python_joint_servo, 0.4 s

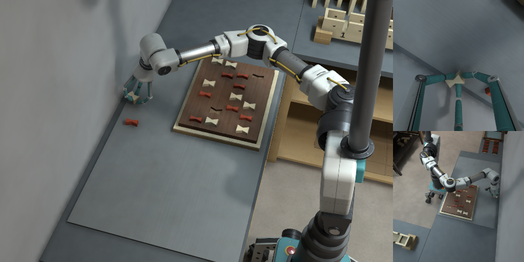R joints 96 42 -86 82 75 -79 -53, 799 -279 839, 30 0 -96, -7 100 -2, 18, tips 0 -16 199, 14 8 199, -12 7 199. Torso joints 227. Base. Camera 253 930 2259, 15 -61 -78, -96 -27 2
arm.servo_j([1.673, 0.725, -1.496, 1.439, 1.317, -1.375, -0.920])
arm.gripper.move(0.018)
arm.move_thumb(0.000, -0.016, 0.199)
arm.move_index(0.014, 0.008, 0.199)
arm.move_middle(-0.012, 0.007, 0.199)
torso.move(0.227)
base.move(0.000, 0.000, 0.000)

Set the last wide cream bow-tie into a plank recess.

arm.servo_j([1.683, 0.827, -1.517, 1.666, 1.310, -1.394, -0.794])
arm.gripper.move(0.003)
arm.move_thumb(0.000, -0.007, 0.196)
arm.move_index(0.001, 0.001, 0.194)
arm.move_middle(0.002, -0.001, 0.194)
torso.move(0.226)
